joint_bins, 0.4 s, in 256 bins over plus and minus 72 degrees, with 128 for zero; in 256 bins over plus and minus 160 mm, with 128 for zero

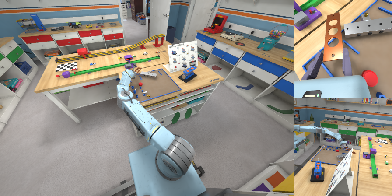R joints -26 89 -78 48 -126 -34 44, 880 -50 86, 65 -56 -52, -60 -79 10, 51. Torso joints 471. Base. Camera 13 157 696, 62 -24 -75, -35 -93 0

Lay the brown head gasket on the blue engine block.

111 110 139 170 131 149 94 147 128 128 128 128
